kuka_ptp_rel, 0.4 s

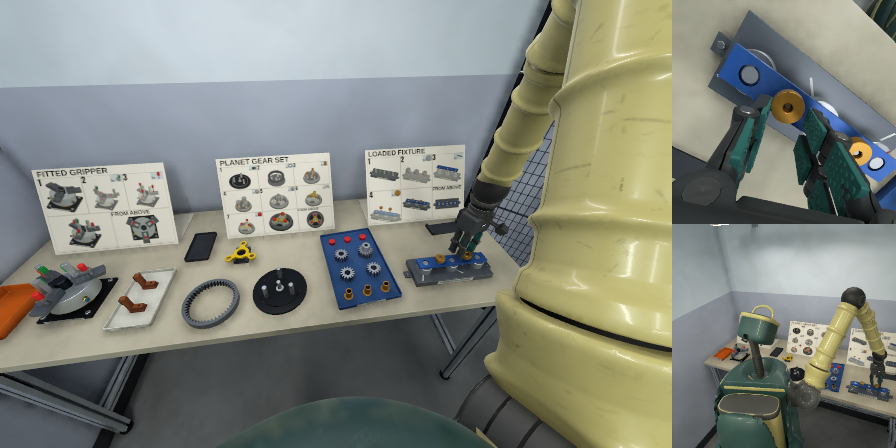R joints 150 22 -42 119 11 -25 -59, 463 -636 86, 0 0 -100, -5 100 0, 35. Torso joints 653. Head -24 40. Camera 129 -37 651, 70 -31 -64, -41 -91 0

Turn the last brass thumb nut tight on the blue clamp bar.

PTP_REL {A1 2.68, A2 1.15, A3 -3.09, A4 3.00, A5 -1.59, A6 1.89, A7 -1.80}
GRIP(33.0)
